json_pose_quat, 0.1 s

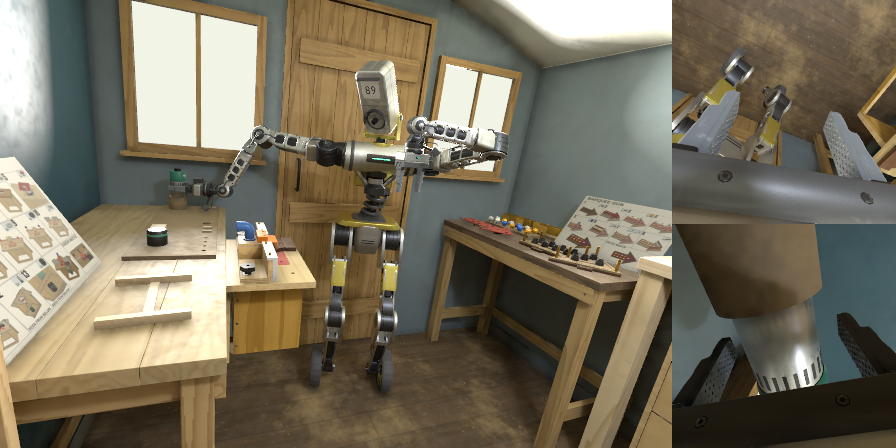R 23 -865 991, 4 -100 0, 100 4 0, 92. L 337 71 1117, 1 0 -100, 51 -86 0, 78. Base. Camera 1449 -204 1251, -97 3 -25, 1 100 10
{"right": {"position": [0.023, -0.865, 0.991], "rotation": [0.510, 0.489, 0.510, -0.490], "gripper": 0.092}, "left": {"position": [0.337, 0.071, 1.117], "rotation": [0.000, -0.965, -0.263, -0.003], "gripper": 0.078}, "base": [0.000, 0.000, 0.000]}

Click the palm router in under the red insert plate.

{"right": {"position": [0.023, -0.864, 0.992], "rotation": [0.510, 0.489, 0.510, -0.491]}, "left": {"rotation": [-0.002, -0.965, -0.263, -0.003]}}
